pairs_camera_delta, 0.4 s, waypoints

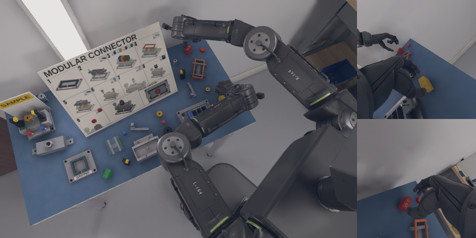R 49 -338 979, -4 35 93, 59 -74 31, 41, tips 13 12 104, 20 66 105, 5 66 105, -8 34 56, -18 33 51. L 190 -97 906, -4 35 93, 31 89 -32, 41, tips 13 -13 104, 20 -66 105, 5 -67 105, -8 -33 56, -18 -33 50. Base. Camera 1711, 4 -35 -94

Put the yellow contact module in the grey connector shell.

R: position x=+0 y=+0 z=+0 thumb thumb_x=+0 thumb_y=+0 thumb_z=+0 index index_x=+0 index_y=+0 index_z=+0 middle middle_x=+0 middle_y=+0 middle_z=+0 ring ring_x=+0 ring_y=+1 ring_z=+0 little little_x=+0 little_y=+0 little_z=+0 | L: position x=-2 y=+7 z=+17 grip=-7 thumb thumb_x=+0 thumb_y=-4 thumb_z=+0 index index_x=+0 index_y=+5 index_z=+0 middle middle_x=+0 middle_y=+5 middle_z=+0 ring ring_x=+0 ring_y=+0 ring_z=+0 little little_x=+0 little_y=+0 little_z=+0 | base forward=+0 left=+0 turn_left=+0.0
